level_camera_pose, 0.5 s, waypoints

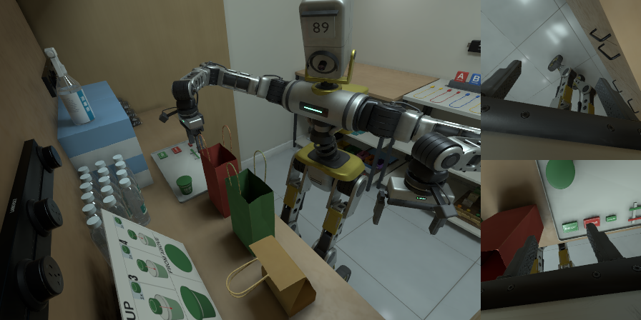R -208 465 781, 0 100 0, -53 0 85, 72. L 353 501 397, 0 100 0, -95 0 32, 110. Base. Camera 1574, -5 57 82, 100 9 0
R448616445500600500447500585072 L588625349500600500405500532110 B500500500

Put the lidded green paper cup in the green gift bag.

R432645439500600500447500585078
